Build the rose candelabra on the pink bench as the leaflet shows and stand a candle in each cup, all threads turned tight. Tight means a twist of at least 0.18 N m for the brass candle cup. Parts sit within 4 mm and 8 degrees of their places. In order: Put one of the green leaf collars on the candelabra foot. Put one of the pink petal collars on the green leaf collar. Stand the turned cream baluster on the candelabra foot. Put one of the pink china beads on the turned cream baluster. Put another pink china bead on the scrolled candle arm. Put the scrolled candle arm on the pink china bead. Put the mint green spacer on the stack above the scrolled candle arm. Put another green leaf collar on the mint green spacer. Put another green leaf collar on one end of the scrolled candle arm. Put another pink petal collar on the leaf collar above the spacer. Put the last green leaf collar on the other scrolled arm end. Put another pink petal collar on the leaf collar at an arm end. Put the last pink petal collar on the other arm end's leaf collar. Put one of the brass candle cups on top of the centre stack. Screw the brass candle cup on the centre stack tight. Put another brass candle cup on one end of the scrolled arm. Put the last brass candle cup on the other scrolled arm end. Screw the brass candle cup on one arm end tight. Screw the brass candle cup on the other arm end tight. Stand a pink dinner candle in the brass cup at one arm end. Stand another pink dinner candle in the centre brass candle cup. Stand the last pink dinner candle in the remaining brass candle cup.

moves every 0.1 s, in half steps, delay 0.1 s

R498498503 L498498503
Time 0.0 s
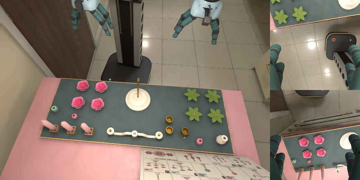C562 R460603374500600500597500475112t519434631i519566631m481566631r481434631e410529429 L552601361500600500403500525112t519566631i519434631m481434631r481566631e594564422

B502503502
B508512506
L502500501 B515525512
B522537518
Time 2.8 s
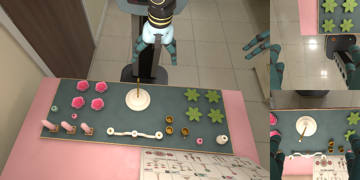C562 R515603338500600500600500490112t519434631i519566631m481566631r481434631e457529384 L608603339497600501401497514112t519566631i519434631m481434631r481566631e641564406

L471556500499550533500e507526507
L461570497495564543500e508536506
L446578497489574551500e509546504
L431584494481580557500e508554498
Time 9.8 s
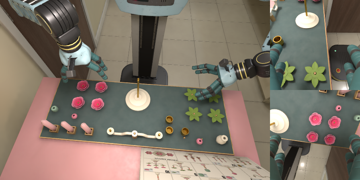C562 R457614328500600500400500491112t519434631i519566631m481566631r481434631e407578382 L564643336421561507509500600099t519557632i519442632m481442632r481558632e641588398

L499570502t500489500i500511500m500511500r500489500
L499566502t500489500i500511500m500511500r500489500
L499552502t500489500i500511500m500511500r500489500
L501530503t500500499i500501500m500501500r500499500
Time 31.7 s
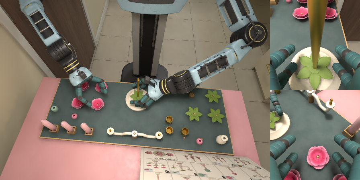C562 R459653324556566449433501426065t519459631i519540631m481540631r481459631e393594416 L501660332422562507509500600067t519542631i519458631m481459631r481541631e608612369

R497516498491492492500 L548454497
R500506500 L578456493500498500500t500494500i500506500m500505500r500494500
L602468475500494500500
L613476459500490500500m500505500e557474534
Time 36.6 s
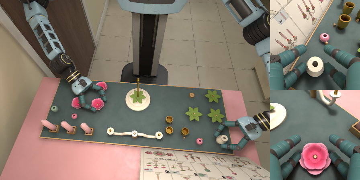C562 R458664323560562449435500424046t519468630i519531631m481534631r481466631e395599414 L583661284428564474466500594027t519522631i519479630m481478631r481523631e617605372

Rt500499500 Lt500499500i500502500r500497500
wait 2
Rr500503500 Lr500497499
hold
Li500499501m500502500r500498500
Rm500497500
hold
Lr500497500
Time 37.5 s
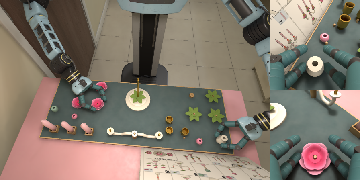C562 R458664323560562449435500424047t519468631i519531631m481534631r481466631e395599414 L583661284428564474466500594026t519521631i519479631m481478632r481523632e617605372

Lm500503500
hold
Lr500496499
Lm500504499
hold
Lr500496499
hold
Lm500504499r500495499
hold
Lm500505499
Lm500505498r500495498
hold
Lr500494498
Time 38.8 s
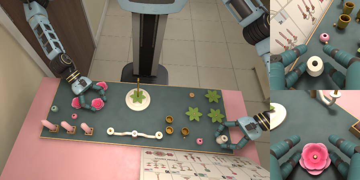C562 R458664323560562449435500424047t519468631i519531631m481534631r481466631e395599414 L583661284428564474466500594026t519521631i519479631m481478631r481522631e617605372

hold
Lm500506499
hold
hold
hold
Lr500493499
hold
Lm500507498
hold
Lr500493498
hold
hold
hold
hold
Lm500508498r500492498
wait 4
R501492503 L501494503r500492497
R501486503 L501486503
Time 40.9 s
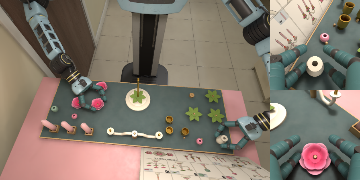C562 R458663323560562449435500424047t519468631i519531631m481534631r481466631e395599414 L583661284428564474466500594026t519521631i519479631m481478631r481522631e617605372

R501478503 L501478503m500509498
R499472502 L498470503
R502468501 L498466503m500509497
R502468501 L499468504
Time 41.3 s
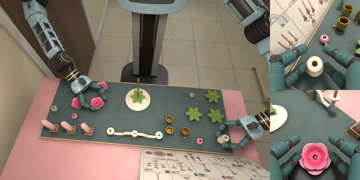C562 R458660323559562449434500424047t519468631i519531631m481534631r481466631e394597415 L583658284428564474466500594026t519521631i519479631m481478631r481522631e619604373

R501476503 L501476503r500491497
R499486502 Lr500491498
hold
hold
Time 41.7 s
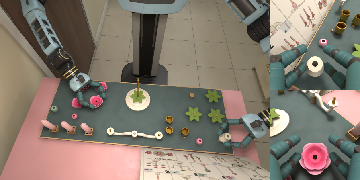C562 R458657323559562449434500424047t519468631i519531631m481534631r481466631e394596416 L583654284428564474466500594026t519521631i519479631m481479631r481522631e620603373

Lr500490498
Lm500509498
hold
Lr500490497
hold
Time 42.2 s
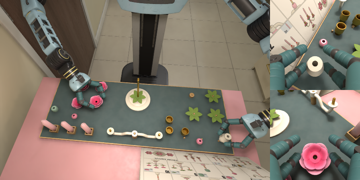C562 R458657323560562449435500424047t519468631i519531631m481534631r481466631e394596416 L583654284428564474466500594026t519521631i519479631m481478631r481522631e620603373

Lr500490497
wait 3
Lm500510497
hold
Lm500511497
hold
hold
R516484499
R533466494e502490482
R558442489 Lr500489497
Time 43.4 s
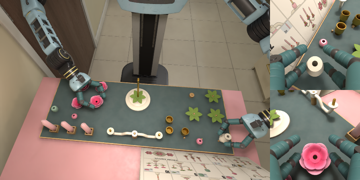C562 R460655322560562449435500424047t519468631i519531631m481534631r481466631e394595415 L583654284428564474466500594026t519521631i519479631m481478631r481521631e620603373

R575426486 Lm500511497
R586414484 Lr500489497
R592408483 Lr500489496
R595406482
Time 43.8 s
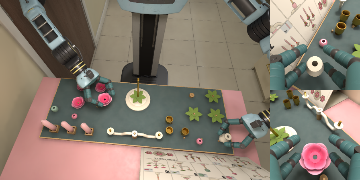C562 R475640319559562449435500424047t519468631i519531631m481534631r481466631e395593408 L583654284428564474466500594026t519521631i519479631m481478631r481521631e620603373

R595406482
R596406483 Lm500512496
R597406486498500499500
R602414499
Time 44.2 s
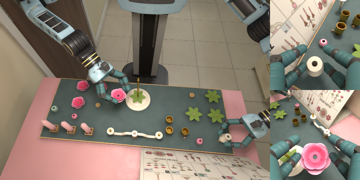C562 R489626316559562449435500424047t519467631i519531631m481534631r481466631e401592397 L583654284428564474466500594026t519521631i519479631m481479631r481521631e620603373

R605426516e546484432
R600452542e539488447
R590476559
R566496562
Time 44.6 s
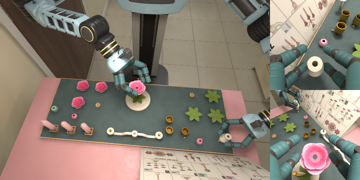C562 R506617320559562448434500424047t519467631i519531631m481534631r481466631e407590387 L583655284428564474466500594026t519521631i519479631m481479631r481522631e620603373

R546504553
R522504535
R509504518
Lm500512497
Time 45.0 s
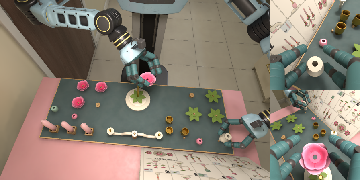C562 R512617327559561448434500425047t519467631i519531631m481534631r481466631e409591385 L583654284428564474466500594026t519521631i519479631m481479631r481522631e620603373

Lr500488497
hold
hold
hold
Lm500512496
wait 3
Lr500487496
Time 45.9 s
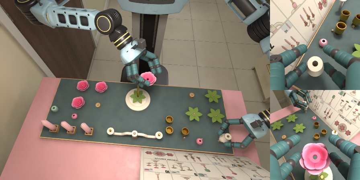C562 R512618327560561448435500424047t519467631i519531631m481534631r481466631e409592385 L583654284428564474466500594026t519521631i519479631m481479631r481522631e620603373

Lm500512496
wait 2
R480500511
R462502517
R449502521500502500500
R453504519
R469508513 Lr500486495
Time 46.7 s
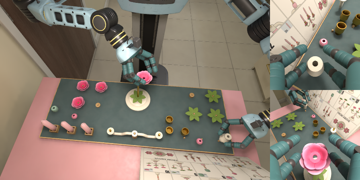C562 R507618329559561448434500425047t519467631i519531631m481534631r481466631e404591391 L583654284428564474466500594026t519521631i519479631m481479631r481522631e620603373

R485512507
R496514502
R499514502
R499510502
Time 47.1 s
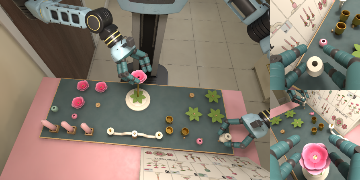C562 R504620330559562448434500425047t519467631i519531631m481534631r481466631e403592393 L583655284428564474466500594026t519521631i519479631m481478631r481521631e620603373

hold
Lm500513496
hold
hold
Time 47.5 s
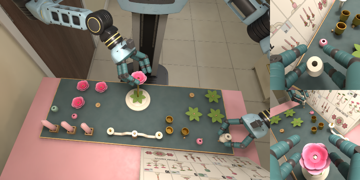C562 R504621330559562448434500425047t519467631i519531631m481534631r481466631e403592393 L583654284428564474466500594026t519521631i519479631m481478631r481521631e620603373

hold
Lr500487496
hold
hold
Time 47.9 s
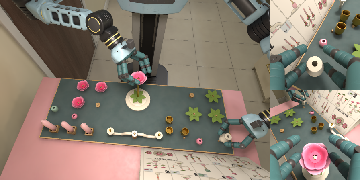C562 R504621330559562448434500425047t519467631i519531631m481534631r481466631e403592393 L583654284428564474466500594026t519521631i519479631m481478631r481521631e620603373

hold
Lm500514496
hold
R498510503
R498534503
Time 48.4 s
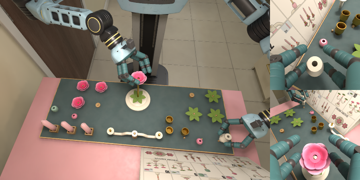C562 R504621330559562448434500425047t519467631i519531631m481534631r481466631e403592393 L583654284428564474466500594026t519521631i519479631m481478631r481521631e620603373

R499562502 Lm500514495
R499590502
R499606502
R498616503e509544508
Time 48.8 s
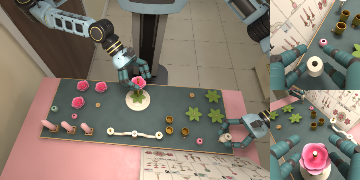C562 R504634330559562448434500425047t519467631i519531631m481534631r481466631e404598394 L583654284428564474466500594026t519521631i519479631m481479631r481521631e620603373

R499612504 L492494509500502500500
R499604504 L476484517500510500500r500486496
R499586504 L455470530500518500500
R498562503 L433454544500528500500
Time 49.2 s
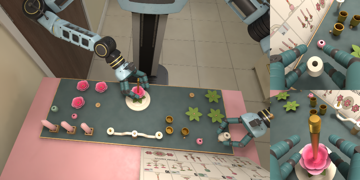C562 R504652330559562448434500425047t519467631i519531631m481534631r481466631e406605396 L580653286427564477470500595026t519521631i519479631m481479631r481521631e621602374

R498538503i500501501m500498500r500502500 L416444556500536500500
Rt500496501i500505501m500502500r500498500 L404438563500540500500
Rt500491501i500510501m500507500r500493500 L399436567500544500500
Rt500490500i500511500m500509500r500491500 L398436568502544501500e490484483
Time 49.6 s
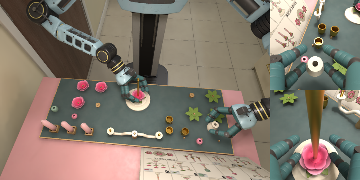C562 R504657330559561448434500425054t519464631i519535631m481536631r481464631e406607396 L566643295424565492490501600026t519521631i519479631m481479631r481522631e623600375

R499500502 L398434568502544501500m500514496e484482477
L398434568502544501500e478482473
L396434567502544501500
L396434567500544500500
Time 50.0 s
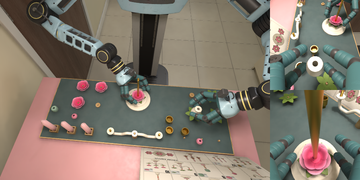C562 R504657330559562448434500425069t519457631i519542631m481543631r481457631e406607396 L549633307425565511515500599026t519521631i519479631m481479631r481521631e620597371

R497490505 L396434567500544500500
R492472509 L397434565499544502500r500485496
R479458520 L399434567501544503500
R460454538 L398436568502544501500e436478456
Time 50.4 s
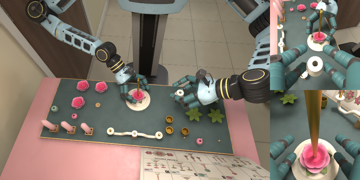C562 R503654331559562448434500425070t519457631i519543631m481543631r481457631e405606397 L532622318430565529539500592026t519521631i519479631m481479631r481521631e613595365

R432464543502504501500t500511500i500489500m500490500r500510500 L397440570502544501500r500485495
R408480529504514505500t500513500i500488500m500488500r500512500 L394448570500544500500
R388496504509526508500t500512500i500488500 L392462569500544500500
R379508483512534511500t500505500i500495500m500495500r500505500 L396482567500544500500
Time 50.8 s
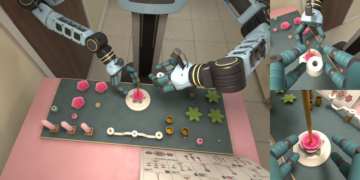C562 R489650336554564445429500429048t519468631i519533631m481534631r481466631e397599408 L515613330440565547561500579026t519521631i519479631m481479631r481521632e600592358

R373514466515540513500t500504500i500495500m500495500r500505500 L409498559500538500500
R372516461515542513500t500502500 L428506548500530500500
R373516459517544511500t500502500i500496499m500496499r500504499 L452508535499520502500
R373518459517544511500 Lr500485494
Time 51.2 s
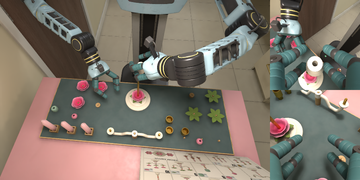C562 R467652330537572441415501448041t519471631i519529631m481530631r481470631e394594414 L501614338450565558575500566026t519521631i519479631m481479631r481521632e587592355

R373518455518542510500i500499500m500498500r500502500e495480504
R379516444518540510500e501488488 L501500503
R388514433516538508500
R400512422513534506500 Lm500515495
